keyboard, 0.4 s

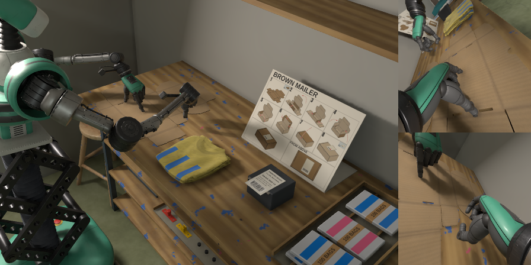R -59 1009 1582, -2 98 18, -6 -18 98, 16, tips 17 25 107, 17 69 108, 6 43 74, -10 40 66, -22 38 60. L -290 1048 1700, 1 100 0, -74 0 68, 73, tips 15 13 122, 15 -106 123, 6 -44 74, -10 -40 66, -22 -39 60. Base. Camera 1060, 0 58 82, 100 0 0

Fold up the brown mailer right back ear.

R> w1 L> x15 thumb 1 -1 1 index 1 2 1
